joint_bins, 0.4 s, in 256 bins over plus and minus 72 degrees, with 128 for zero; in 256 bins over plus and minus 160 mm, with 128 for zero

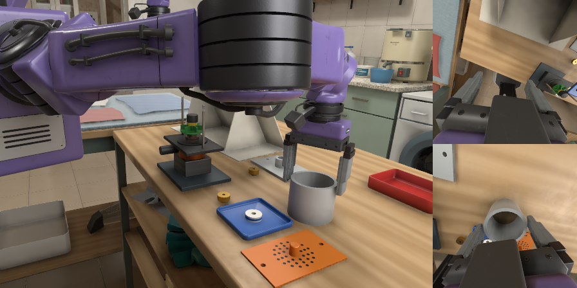R joints 128 77 47 104 -53 -100 43, 466 -421 74, 0 0 -100, 19 -98 0, 94. L joints 155 19 34 95 -4 -89 61, 490 145 259, 0 0 -100, 0 -100 0, 94. Torso joints 672. Base. Camera -65 -711 328, 65 70 -31, 74 -68 2

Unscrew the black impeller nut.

140 122 132 137 145 112 167 255 128 128 128 128 128 128 128 255 128 128 128 128
